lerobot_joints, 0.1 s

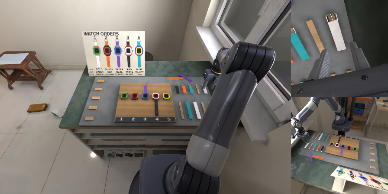R joints 26 52 61 0 68 -26, 570 -245 925, -1 0 -100, 0 -100 0, 41. Torso joints 503. Base. Head 0 52. Camera 17 153 1522, 62 0 -79, 0 -100 0
{"j1.pos": 25.7, "j2.pos": 52.0, "j3.pos": 60.7, "j4.pos": 0.1, "j5.pos": 67.8, "j6.pos": -26.0, "grip.pos": 37, "t1.pos": 503.2, "forward.pos": 0.0, "left.pos": 0.0, "turn_left.pos": 0.0, "pan.pos": 0.1, "tilt.pos": 51.9}

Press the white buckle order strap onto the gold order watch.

{"j1.pos": 25.7, "j2.pos": 52.0, "j3.pos": 60.9, "j4.pos": 0.0, "j5.pos": 67.4, "j6.pos": -26.0, "grip.pos": 37, "t1.pos": 503.3, "forward.pos": 0.0, "left.pos": 0.0, "turn_left.pos": 0.0, "pan.pos": 0.0, "tilt.pos": 51.9}
